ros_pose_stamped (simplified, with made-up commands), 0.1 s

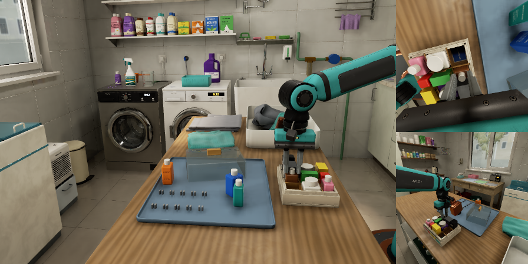R 528 235 903, 0 0 -100, 99 12 0, 25. Base. Camera 541 1150 1293, 28 -91 -29, -96 -29 -3
pose: {position: {x: 0.5278, y: 0.2348, z: 0.9025}, orientation: {x: 0.663, y: 0.748, z: 0.002, w: 0.001}}
gripper: {position: 0.0248}
base: {forward: 0.0000, left: 0.0000, turn_left: 0.000}

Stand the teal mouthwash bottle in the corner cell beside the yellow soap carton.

pose: {position: {x: 0.5288, y: 0.2365, z: 0.9173}, orientation: {x: 0.663, y: 0.748, z: 0.002, w: 0.001}}
base: {forward: 0.0001, left: 0.0002, turn_left: 0.000}
